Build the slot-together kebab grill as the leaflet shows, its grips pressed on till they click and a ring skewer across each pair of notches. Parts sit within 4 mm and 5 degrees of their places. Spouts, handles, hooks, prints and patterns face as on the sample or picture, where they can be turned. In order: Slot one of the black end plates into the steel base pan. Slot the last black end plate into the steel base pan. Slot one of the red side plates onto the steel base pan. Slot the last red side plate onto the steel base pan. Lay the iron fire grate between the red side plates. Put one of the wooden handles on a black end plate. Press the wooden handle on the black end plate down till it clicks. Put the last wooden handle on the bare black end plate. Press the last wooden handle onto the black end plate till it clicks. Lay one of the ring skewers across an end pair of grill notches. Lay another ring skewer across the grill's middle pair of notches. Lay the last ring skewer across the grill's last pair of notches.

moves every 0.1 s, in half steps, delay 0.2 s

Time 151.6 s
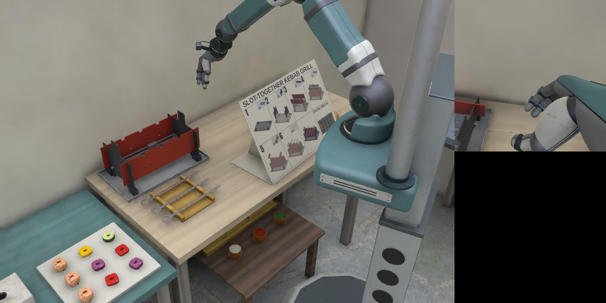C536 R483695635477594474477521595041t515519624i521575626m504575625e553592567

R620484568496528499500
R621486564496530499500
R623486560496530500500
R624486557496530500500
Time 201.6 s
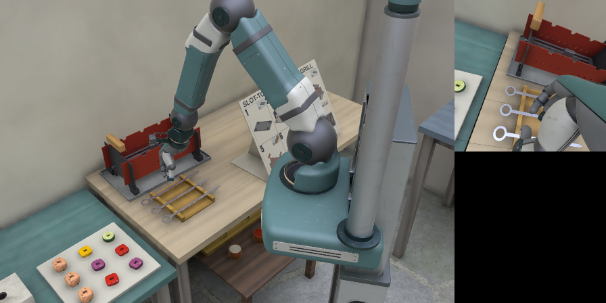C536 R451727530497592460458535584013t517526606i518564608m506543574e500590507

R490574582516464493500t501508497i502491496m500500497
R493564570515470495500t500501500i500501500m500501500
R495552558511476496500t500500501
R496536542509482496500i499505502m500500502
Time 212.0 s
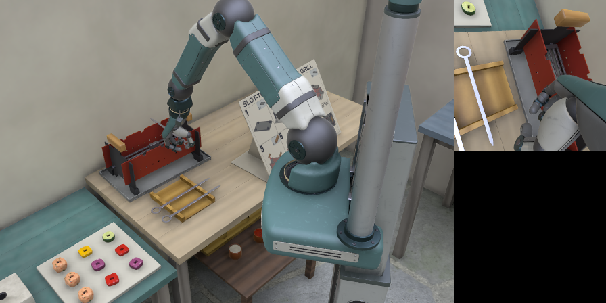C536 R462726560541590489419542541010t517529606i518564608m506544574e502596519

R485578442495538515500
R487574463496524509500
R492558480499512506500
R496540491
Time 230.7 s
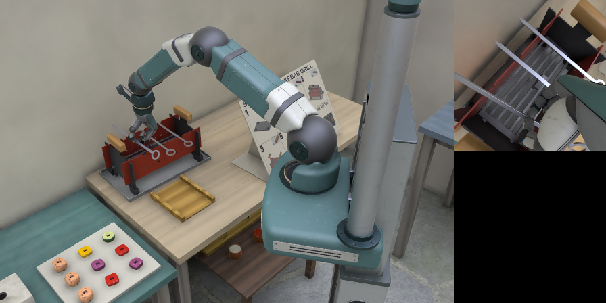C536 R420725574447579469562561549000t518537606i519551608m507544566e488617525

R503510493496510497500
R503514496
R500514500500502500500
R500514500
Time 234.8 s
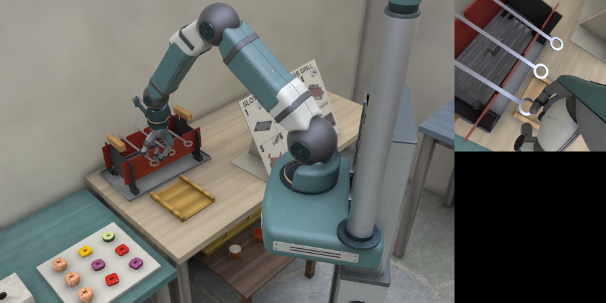C536 R437723548445579471565562544009t517530606i518564607m506543574e495597513

R498524502
R492514509
R492506511500500500500
R490502512
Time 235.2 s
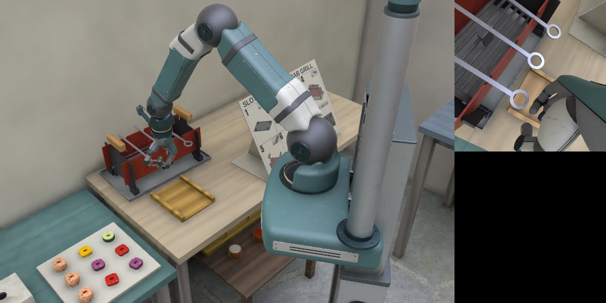C536 R437728546446579471566562544009t517530606i518564607m506543574e493600514

R490498512
R492498511
hold
hold
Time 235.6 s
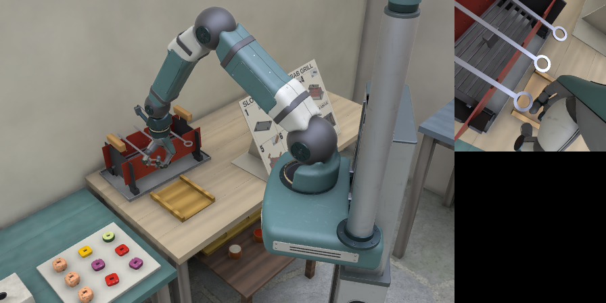C536 R435728549446579471566562544009t517530606i518564607m506543574e492602515

hold
R508500489
R518496479t499494500i499506500
R528478471t498484505i497518506
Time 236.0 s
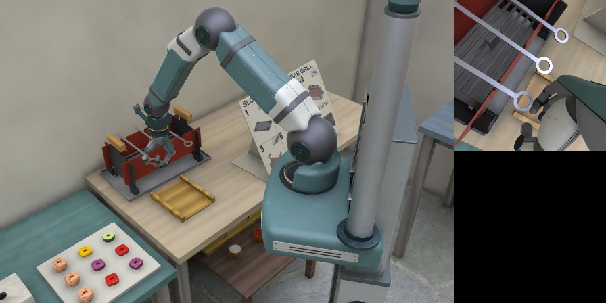C536 R435728549446579471566562544009t517530606i518564607m506543574e493601515

R533458468t497482509i498518508
R535440464
R536426462t498492504i500506503
R536420460t500496501
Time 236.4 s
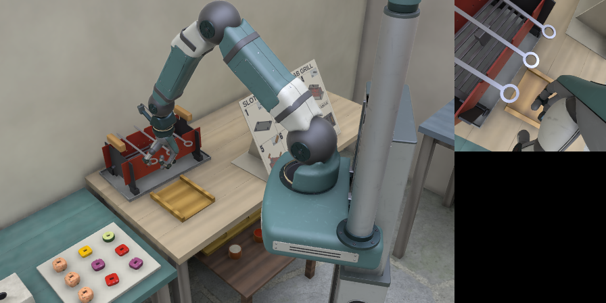C536 R441723543445579471565562544033t515515613i515581614m506543574e498593510

R536422460i500501501
R531432465
R524444472
R518460481
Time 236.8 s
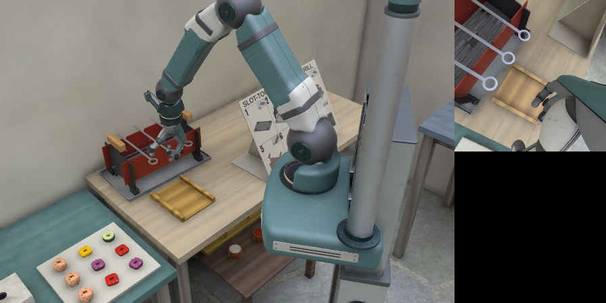C536 R449706535445578471565562544040t515509615i515584616m506543574e510581500

R512474488
R505486493
hold
hold
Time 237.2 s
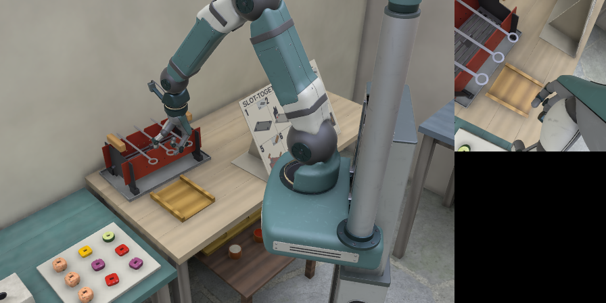C536 R452699531445578471566562543040t515509615i515584616m506543574e516577496

hold
hold
hold
hold
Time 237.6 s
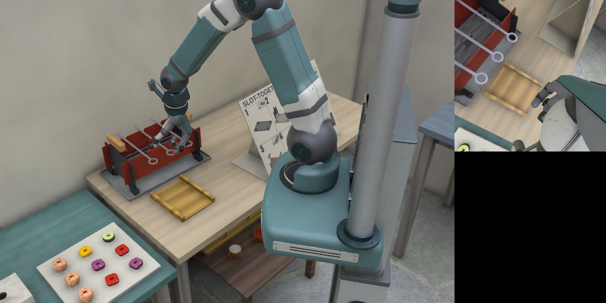C536 R452699531446579471566562543040t515509615i515584616m506543574e516577496

hold
hold
hold
hold
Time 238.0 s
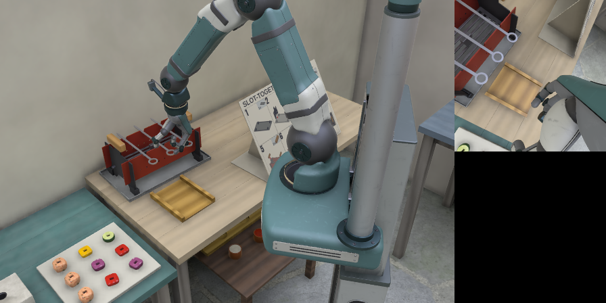C536 R452699531446579471566562543040t515509615i515584616m506543574e516577496

done
